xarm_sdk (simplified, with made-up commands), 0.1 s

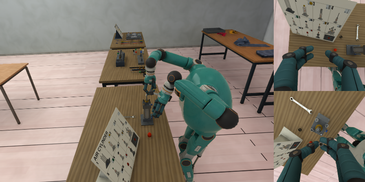R 387 112 276, 4 2 -100, -74 -68 -4, 1, tips 0 -9 145, 12 9 146, -12 9 147. L 332 422 336, 42 8 -91, 16 -99 -2, 30, tips 0 24 146, 12 -23 147, -12 -23 147. Base. Camera 286 1203 940, 15 -85 -51, -99 -15 -3
right.set_servo_cartesian([387.1, 112.0, 276.0, -177.7, -0.8, -47.5])
right.set_gripper_position(6)
right.move_thumb(0.0, -8.9, 145.1)
right.move_index(11.5, 8.9, 146.2)
right.move_middle(-11.5, 9.4, 146.5)
left.set_servo_cartesian([331.8, 422.1, 335.8, -179.0, -25.1, 9.0])
left.set_gripper_position(204)
left.move_thumb(0.0, 24.2, 145.6)
left.move_index(11.5, -23.2, 146.6)
left.move_middle(-11.5, -23.0, 146.6)
base.move(0.0, 0.0, 0.0)

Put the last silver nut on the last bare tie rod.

right.set_servo_cartesian([384.2, 114.9, 234.0, -179.8, -0.8, -47.5])
right.set_gripper_position(3)
right.move_thumb(0.0, -1.5, 141.9)
right.move_index(11.5, 4.0, 144.5)
right.move_middle(-11.5, 2.7, 143.7)
left.set_servo_cartesian([332.0, 421.7, 336.0, -179.0, -25.2, 9.0])
left.set_gripper_position(202)
left.move_thumb(0.0, 24.8, 145.8)
left.move_index(11.5, -23.3, 146.5)
left.move_middle(-11.5, -22.7, 146.7)
base.move(0.1, 0.0, 0.0)
